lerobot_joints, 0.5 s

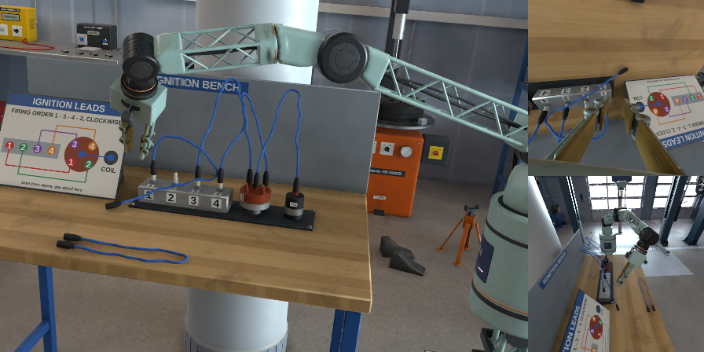R joints -16 67 32 -34 77 -59, 1156 119 209, 23 -51 -83, 95 -6 30, 34. Torso joints 162. Base. Camera 604 1558 692, 12 -93 -34, -99 -15 7
{"j1.pos": -15.5, "j2.pos": 67.3, "j3.pos": 31.9, "j4.pos": -34.5, "j5.pos": 77.4, "j6.pos": -59.2, "grip.pos": 19, "t1.pos": 161.8, "forward.pos": 0.0, "left.pos": 0.0, "turn_left.pos": 0.0}

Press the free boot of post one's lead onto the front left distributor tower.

{"j1.pos": -11.8, "j2.pos": 68.6, "j3.pos": 27.8, "j4.pos": -23.0, "j5.pos": 74.0, "j6.pos": -47.9, "grip.pos": 19, "t1.pos": 161.8, "forward.pos": 0.0, "left.pos": 0.0, "turn_left.pos": 0.0}
